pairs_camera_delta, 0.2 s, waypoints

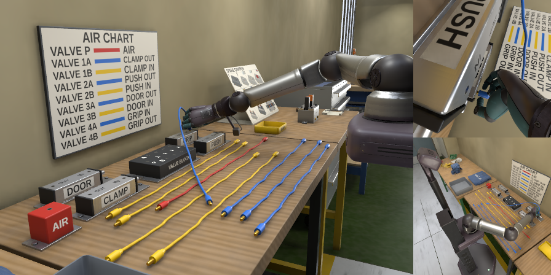R -73 -40 1454, -53 29 80, -79 16 -59, 11, tips 18 28 107, 18 66 108, 6 43 74, -10 41 66, -22 39 60. Base. Camera 366, -2 -97 -24

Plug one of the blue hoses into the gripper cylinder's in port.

position x=+0 y=+0 z=+0 rotation rx=+0.0 ry=+0.0 rz=-0.1 thumb thumb_x=+0 thumb_y=+0 thumb_z=+0 index index_x=+0 index_y=-1 index_z=+0 middle middle_x=+0 middle_y=+0 middle_z=+0 ring ring_x=+0 ring_y=+0 ring_z=-1 little little_x=+1 little_y=+0 little_z=+3
